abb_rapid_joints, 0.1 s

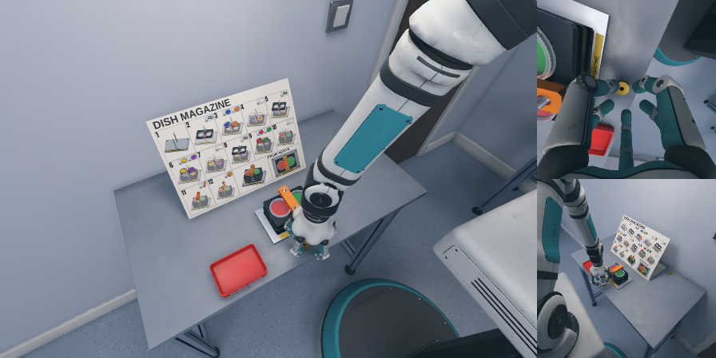R joints -50 44 120 0 16 -100, 335 325 51, 0 0 -100, -86 50 0, 43, tips 0 -30 146, 27 -9 145, 18 24 146, -17 23 145, -27 -9 145. Torso joints 805. Base. Camera 105 537 687, 57 -24 -78, -39 -92 0
MoveAbsJ [-49.7,43.7,119.9,-0.2,16.2,-99.8], vmax, fine, tool0;
g_MoveTo 43.0;
Set_thumb [0.0,-30.2,146.3];
Set_index [26.6,-8.7,145.5];
Set_middle [17.5,24.1,145.6];
Set_ring [-17.0,22.8,145.4];
Set_little [-27.0,-8.9,145.3];
Set_torso [805.0];
Set_base [0.0,0.0,0.0];

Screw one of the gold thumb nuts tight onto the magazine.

MoveAbsJ [-49.8,43.7,119.8,-0.2,16.4,-99.8], vmax, fine, tool0;
g_MoveTo 46.9;
Set_thumb [0.0,-31.7,147.2];
Set_index [29.8,-9.5,146.3];
Set_middle [18.2,25.0,146.5];
Set_ring [-18.9,25.6,146.3];
Set_little [-30.2,-9.7,146.1];
Set_base [-0.1,-0.1,0.0];
